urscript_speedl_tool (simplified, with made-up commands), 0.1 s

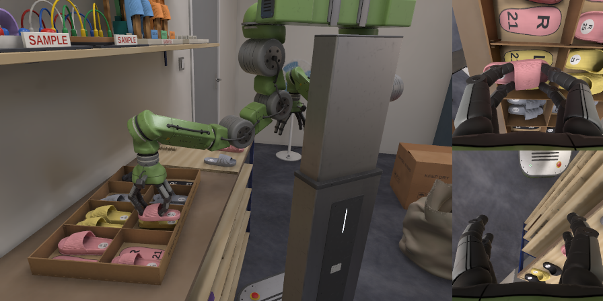R 321 412 1372, 0 100 0, -91 0 -41, 126, tips 18 -74 147, 18 74 147, -18 74 147, -18 -74 147. L -215 477 759, 0 100 0, -100 0 8, 43, tips 19 29 146, 18 -30 146, -18 -28 147, -18 28 147. Base. Camera 575, 0 36 93, 100 -1 0

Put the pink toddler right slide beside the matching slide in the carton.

right: speedl(in_tool([-0.014, -0.015, 0.007, 0.00, 0.00, 0.00]), a=5)
right: rq_move(0)
right: set_thumb([0.000, 0.000, 0.000])
right: set_index([0.000, 0.000, 0.000])
right: set_middle([0.000, 0.000, 0.000])
right: set_ring([0.000, 0.000, 0.000])
left: speedl(in_tool([-0.018, -0.004, -0.007, -0.01, 0.04, 0.00]), a=5)
left: rq_move(199)
left: set_thumb([0.000, 0.000, 0.000])
left: set_index([0.000, 0.000, 0.000])
left: set_middle([0.000, 0.000, 0.000])
left: set_ring([0.000, 0.000, 0.000])
set_base([-0.097, 0.080, -0.02])
